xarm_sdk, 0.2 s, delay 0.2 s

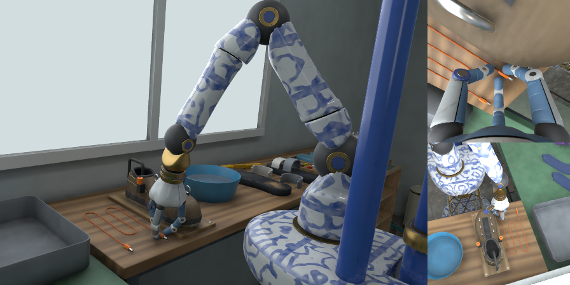R 394 221 16, 20 0 -98, -98 0 -20, 19, tips 0 -18 146, 14 8 146, -16 9 146. Base. Camera -270 763 431, 67 -72 -20, -71 -69 9
arm.set_servo_cartesian([393.7, 220.8, 16.4, -168.3, 0.2, -90.2])
arm.set_gripper_position(113)
arm.move_thumb(0.0, -17.9, 146.3)
arm.move_index(14.0, 8.2, 145.5)
arm.move_middle(-15.6, 9.1, 146.1)
base.move(0.0, 0.0, 0.0)

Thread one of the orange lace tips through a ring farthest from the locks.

arm.set_servo_cartesian([394.3, 220.1, 15.4, -168.2, 0.2, -90.2])
arm.set_gripper_position(68)
arm.move_thumb(0.0, -13.9, 146.3)
arm.move_index(10.9, 6.3, 146.1)
arm.move_middle(-12.7, 7.1, 147.1)
base.move(-0.1, 0.0, 0.0)
